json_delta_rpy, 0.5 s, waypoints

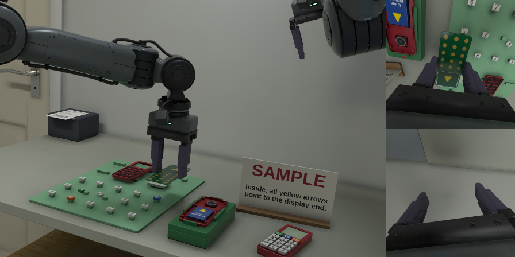R 595 -187 364, 30 -30 -91, -11 93 -34, 94. L 332 61 85, 0 0 -100, 0 100 0, 51. Base. Camera -502 -337 406, 90 38 -24, 40 -91 8

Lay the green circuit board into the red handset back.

{"right": {"position": {"x": -0.1, "y": 0.3, "z": -0.1}, "rotation": {"roll": 0.5, "pitch": 0.0, "yaw": -0.2}}, "left": {"position": {"x": -48.3, "y": -98.1, "z": -8.0}, "rotation": {"roll": -0.3, "pitch": 0.1, "yaw": -0.4}, "grip": 0.47}, "base": {"forward": -0.1, "left": 0.2, "turn_left": 0.0}}
